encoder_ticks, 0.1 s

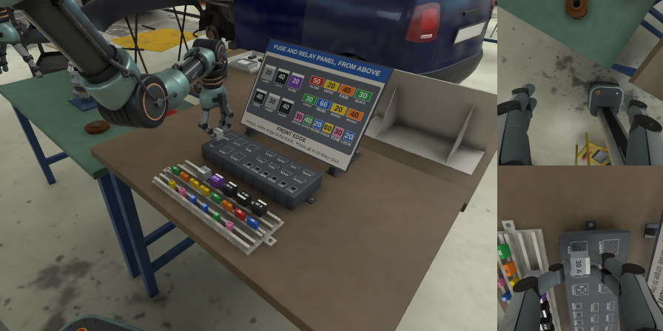R joints 23 7 72 5 -92 24, 550 -294 961, 4 -2 -100, 90 -44 5, 21, tips 0 -19 144, 12 19 146, -12 19 146. L joints 22 21 92 21 -114 91, 515 360 1083, 0 0 -100, 0 -100 0, 126, tips 0 75 145, 12 -74 147, -12 -74 147. Torso joints 931. Base. Camera -226 -625 1442, 78 23 -59, 29 -96 1
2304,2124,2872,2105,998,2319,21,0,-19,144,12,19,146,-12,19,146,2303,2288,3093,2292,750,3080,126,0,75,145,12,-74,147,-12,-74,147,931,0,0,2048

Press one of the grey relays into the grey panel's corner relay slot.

2406,2132,2715,2107,1055,2303,7,0,11,129,12,-4,136,-12,-4,136,2302,2289,3094,2293,750,3081,126,0,75,145,12,-74,147,-12,-74,147,931,0,0,2048
